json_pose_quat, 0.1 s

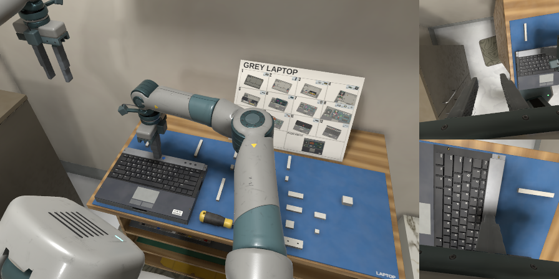R 654 66 873, 0 0 -100, 98 -19 0, 0. L 699 337 1154, 0 0 -100, -19 -98 0, 50. Base. Camera -56 -180 1696, 69 6 -72, 8 -100 0
{"right": {"position": [0.654, 0.066, 0.873], "rotation": [0.001, -0.772, -0.636, 0.001], "gripper": 0.000}, "left": {"position": [0.699, 0.337, 1.154], "rotation": [0.001, 0.995, -0.097, -0.001], "gripper": 0.050}, "base": [0.000, 0.000, 0.000]}

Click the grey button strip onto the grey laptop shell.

{"right": {"position": [0.653, 0.066, 0.858], "rotation": [0.002, -0.772, -0.636, 0.003]}, "left": {"rotation": [0.000, 0.995, -0.097, -0.002]}}
